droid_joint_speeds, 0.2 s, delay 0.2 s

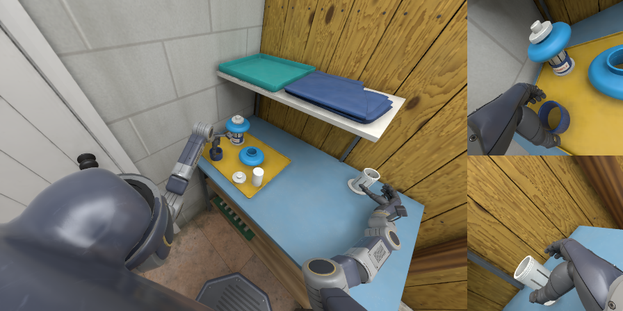R joints -22 39 70 53 73 -27 -31, 726 -269 79, 84 52 -14, 52 -85 0, 88, tips 15 -4 124, 21 98 126, 4 99 125, -12 99 122, -28 99 105. L joints 51 39 -37 77 15 -72 13, 566 447 66, 0 0 -100, -90 -44 0, 84, tips 15 3 124, 21 -96 125, 4 -96 125, -12 -97 122, -28 -98 106. Torso joints 604. Base. Camera 102 44 647, 59 37 -72, 53 -85 0

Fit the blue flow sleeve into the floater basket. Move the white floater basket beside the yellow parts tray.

[0.20, 0.24, 0.14, -0.52, 0.36, -0.06, -0.72, 0.35, 0.000, 0.046, 0.000, 0.000, -0.040, 0.000, 0.000, -0.040, 0.000, 0.000, -0.045, 0.000, 0.005, -0.040, 0.015, 0.00, -0.02, 0.00, -0.01, 0.00, 0.02, -0.01, 0.38, 0.000, -0.034, 0.005, 0.000, -0.002, 0.005, 0.000, -0.018, 0.000, 0.000, 0.000, 0.000, 0.001, 0.013, 0.004, 0.000, 0.000, 0.000, 0.00]
